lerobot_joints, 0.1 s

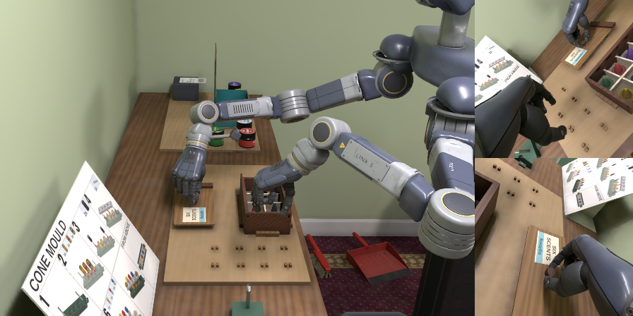R joints 11 69 -60 41 82 -67 -52, 640 -29 45, 0 0 -100, 33 94 0, 5, tips 15 31 124, 16 59 125, 6 44 73, -10 40 64, -21 39 58. L joints 65 80 -83 118 63 -70 37, 459 192 147, 0 0 -100, -96 30 0, 27, tips 15 -18 125, 15 -76 126, 6 -43 74, -10 -40 66, -21 -39 60. Torso joints 510. Base. Camera 602 1225 755, -5 -91 -42, -100 4 4
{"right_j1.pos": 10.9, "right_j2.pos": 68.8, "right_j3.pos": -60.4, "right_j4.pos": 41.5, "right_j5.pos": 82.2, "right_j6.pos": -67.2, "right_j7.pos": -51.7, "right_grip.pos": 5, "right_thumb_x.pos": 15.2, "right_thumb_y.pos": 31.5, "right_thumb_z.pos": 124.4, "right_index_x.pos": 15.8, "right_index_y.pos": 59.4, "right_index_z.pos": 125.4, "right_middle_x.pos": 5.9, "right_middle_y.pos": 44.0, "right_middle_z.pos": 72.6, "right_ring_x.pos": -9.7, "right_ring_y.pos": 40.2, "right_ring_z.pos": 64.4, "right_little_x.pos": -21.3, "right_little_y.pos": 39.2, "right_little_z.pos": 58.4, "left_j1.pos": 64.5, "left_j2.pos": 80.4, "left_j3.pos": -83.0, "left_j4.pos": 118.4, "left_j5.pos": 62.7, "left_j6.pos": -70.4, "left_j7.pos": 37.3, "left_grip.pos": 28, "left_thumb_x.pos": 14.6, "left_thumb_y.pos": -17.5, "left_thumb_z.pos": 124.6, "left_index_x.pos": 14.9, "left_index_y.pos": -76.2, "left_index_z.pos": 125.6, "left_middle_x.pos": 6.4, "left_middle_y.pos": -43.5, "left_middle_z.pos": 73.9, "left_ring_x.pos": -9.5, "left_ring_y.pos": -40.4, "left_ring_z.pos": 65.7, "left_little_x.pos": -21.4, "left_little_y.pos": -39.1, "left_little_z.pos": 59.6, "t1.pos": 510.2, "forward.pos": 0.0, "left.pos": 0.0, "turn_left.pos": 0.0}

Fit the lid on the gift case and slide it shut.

{"right_j1.pos": 10.9, "right_j2.pos": 68.9, "right_j3.pos": -60.3, "right_j4.pos": 41.6, "right_j5.pos": 82.2, "right_j6.pos": -67.3, "right_j7.pos": -51.6, "right_grip.pos": 0, "right_thumb_x.pos": 16.1, "right_thumb_y.pos": 46.1, "right_thumb_z.pos": 120.0, "right_index_x.pos": 17.5, "right_index_y.pos": 45.3, "right_index_z.pos": 120.9, "right_middle_x.pos": 5.9, "right_middle_y.pos": 44.0, "right_middle_z.pos": 69.7, "right_ring_x.pos": -9.7, "right_ring_y.pos": 40.2, "right_ring_z.pos": 61.5, "right_little_x.pos": -20.5, "right_little_y.pos": 40.2, "right_little_z.pos": 56.0, "left_j1.pos": 64.6, "left_j2.pos": 80.4, "left_j3.pos": -83.0, "left_j4.pos": 118.4, "left_j5.pos": 62.7, "left_j6.pos": -70.4, "left_j7.pos": 37.3, "left_grip.pos": 29, "left_thumb_x.pos": 14.8, "left_thumb_y.pos": -17.0, "left_thumb_z.pos": 124.6, "left_index_x.pos": 15.0, "left_index_y.pos": -76.9, "left_index_z.pos": 125.6, "left_middle_x.pos": 6.4, "left_middle_y.pos": -43.7, "left_middle_z.pos": 73.3, "left_ring_x.pos": -9.5, "left_ring_y.pos": -40.5, "left_ring_z.pos": 65.8, "left_little_x.pos": -21.2, "left_little_y.pos": -39.0, "left_little_z.pos": 59.6, "t1.pos": 510.3, "forward.pos": 0.0, "left.pos": -0.1, "turn_left.pos": 0.0}
